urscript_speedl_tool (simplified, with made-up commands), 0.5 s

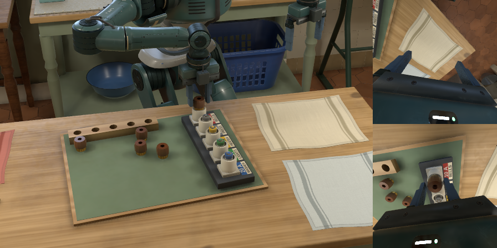R 19 919 1470, 0 100 -1, 94 0 34, 44. L 333 776 1565, 0 100 0, 81 0 59, 110. Base. Camera 1849, -1 56 83, 100 2 0

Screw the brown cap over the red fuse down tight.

right: speedl(in_tool([-0.001, -0.001, 0.001, -0.01, 0.00, -1.48]), a=5)
right: rq_move(154)
left: speedl(in_tool([0.000, 0.000, 0.000, 0.00, 0.00, 0.00]), a=5)
left: rq_move(0)
set_base([0.000, 0.000, 0.000])
